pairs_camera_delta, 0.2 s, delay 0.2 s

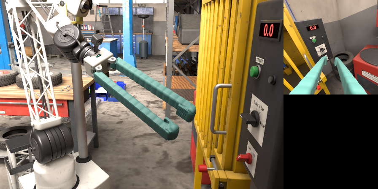R 88 62 576, 74 54 -40, -67 54 -51, 45. Camera 1304, 0 -96 -29

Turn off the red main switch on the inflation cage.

position x=+24 y=+31 z=-5 rotation rx=+4.2 ry=-6.3 rz=-7.9
